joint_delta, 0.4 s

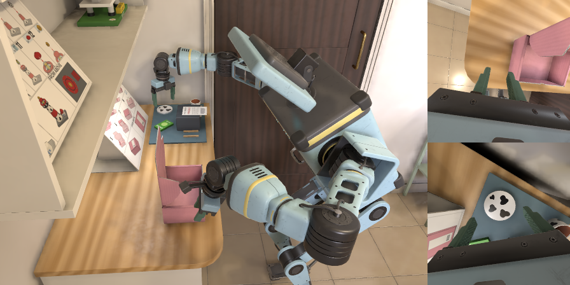R joints 127 66 -96 51 93 -86 43, 539 -657 68, 3 -1 -100, -86 -52 -2, 98. L joints 144 53 -105 119 -89 65 -123, 518 187 138, 30 -25 -92, -19 -96 20, 35. Torso joints 301. Base. Camera 631 908 915, -18 -79 -58, -98 22 0

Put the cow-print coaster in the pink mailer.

R435468509432524531464496 B500500500
